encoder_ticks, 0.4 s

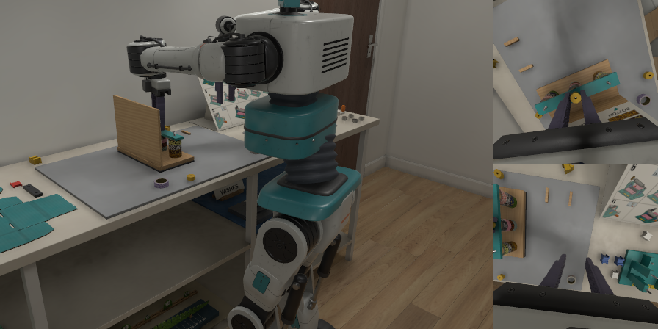R joints 110 54 -110 108 -80 83 64, 440 -260 977, 0 1 -100, -22 -98 -1, 48. L joints 86 -1 -90 54 86 -88 118, 548 -16 916, 0 1 -100, -89 45 0, 25. Torso joints 386. Base. Camera -456 1039 1359, 49 -79 -38, -85 -53 2
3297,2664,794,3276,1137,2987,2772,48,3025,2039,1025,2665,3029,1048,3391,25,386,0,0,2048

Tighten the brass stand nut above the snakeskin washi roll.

3297,2664,794,3276,1136,2986,2772,49,3025,2042,1024,2670,3029,1052,2833,0,386,0,0,2048
